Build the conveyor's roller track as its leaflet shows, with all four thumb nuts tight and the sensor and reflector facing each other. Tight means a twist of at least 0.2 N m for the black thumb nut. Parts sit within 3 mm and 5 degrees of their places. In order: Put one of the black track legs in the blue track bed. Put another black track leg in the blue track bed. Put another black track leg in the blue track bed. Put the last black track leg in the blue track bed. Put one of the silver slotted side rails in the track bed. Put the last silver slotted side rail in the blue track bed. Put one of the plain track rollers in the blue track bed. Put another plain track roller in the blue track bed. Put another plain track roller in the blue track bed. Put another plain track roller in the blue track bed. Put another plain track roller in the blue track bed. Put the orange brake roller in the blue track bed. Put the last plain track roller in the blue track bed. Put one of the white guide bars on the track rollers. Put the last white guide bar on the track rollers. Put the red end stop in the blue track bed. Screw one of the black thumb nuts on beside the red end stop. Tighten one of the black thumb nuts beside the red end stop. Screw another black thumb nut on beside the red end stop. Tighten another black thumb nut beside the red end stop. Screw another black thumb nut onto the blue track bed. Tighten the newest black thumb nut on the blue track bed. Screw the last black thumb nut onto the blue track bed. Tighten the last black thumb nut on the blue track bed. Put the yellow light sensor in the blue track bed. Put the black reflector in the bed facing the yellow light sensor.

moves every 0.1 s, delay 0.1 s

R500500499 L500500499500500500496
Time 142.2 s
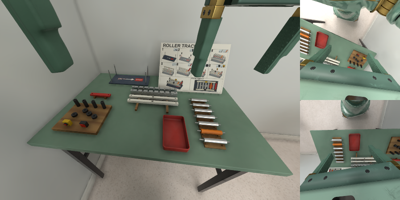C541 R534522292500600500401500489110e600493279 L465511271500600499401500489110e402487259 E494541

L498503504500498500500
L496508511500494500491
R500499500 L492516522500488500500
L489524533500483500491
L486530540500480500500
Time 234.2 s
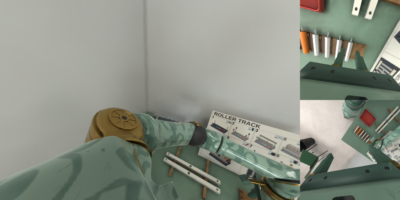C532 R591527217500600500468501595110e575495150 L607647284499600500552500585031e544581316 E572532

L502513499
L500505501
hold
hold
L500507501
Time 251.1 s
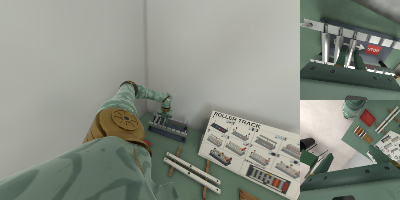C532 R591527217500600500468500595110e575495150 L527644397500600500592500461025e473556363 E572532

L507477485500505500500
L515480471500510500500
L521489460500515500500
L524498454500517500500
L526504451499518500500e514504501
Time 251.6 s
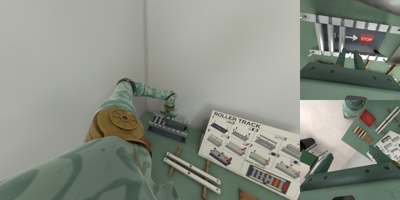C532 R591527217500600500468501595110e575495150 L533635387500600500586500448025e471553364 E572532

L526505450499518500503e519505501
L526504450500518500500e522506501
L526504450500518500500e524509500
L526503451499518500500
L526504451499518500500
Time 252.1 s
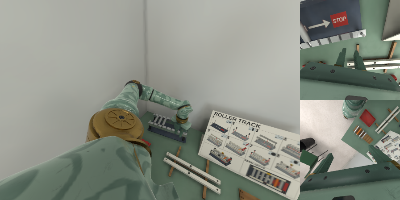C532 R591527217500600500468501595110e575495150 L547638360500600500564500423025e481556364 E572532

L526504450500518499500
L526504450500518499500
L526504450500517500500
L526504450500517500500
L526504450500518500500
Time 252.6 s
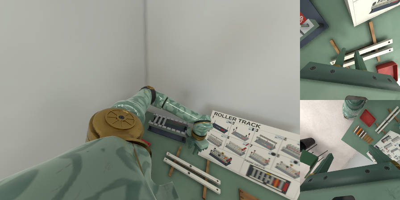C532 R591527217500600500468501595110e575495150 L561640334499600500535500406028e499563361 E572532

L525503450499518500500
L525503451499518500500
L526504451500518499500
L526504450500518499500
L526504450500518500503
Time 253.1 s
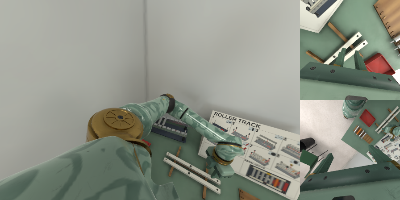C532 R591527217500600499468501595110e575495150 L576643308499600500502500400028e521568350 E572532

L525503451500518500500
L525503451500518499500
L525504450500518499500
L525504450500517499500
L525505452499517499500
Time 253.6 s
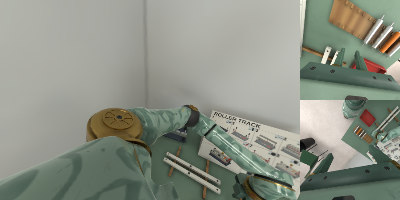C532 R591527217500600499468501595110e575495150 L590645281499600501468500405031e542571330 E572532

L523507457499516500500
L514513472500510500500
L505517489500504499500
L501513499
hold
